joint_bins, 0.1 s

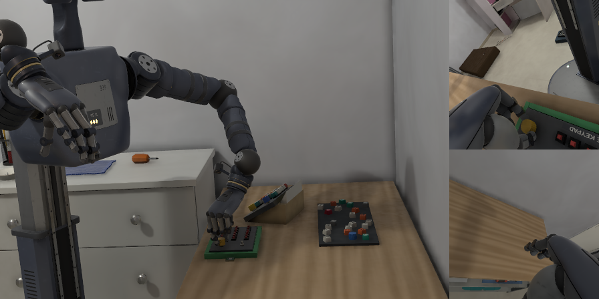R joints 37 100 -15 117 -88 72 -155, 436 -428 442, 0 0 -100, 100 0 0, 96, tips 15 -12 123, 21 106 124, 4 106 125, -13 107 122, -28 104 102. L joints 36 71 -78 113 99 -47 -81, 295 241 42, 0 0 -100, 25 97 0, 7, tips 16 -32 124, 16 -64 126, 7 -44 67, -10 -41 59, -21 -41 54. Torso joints 794. Base. Camera 1296 -1282 675, -53 83 -21, 85 52 -7

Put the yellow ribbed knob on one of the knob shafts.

128 128 128 128 128 128 128 255 128 128 128 128 128 128 128 128 128 128 128 128 128 128 128 128 128 128 128 128 128 128 0 129 130 129 128 126 129 128 128 128 128 128 128 128 128 128 128 128 128 128
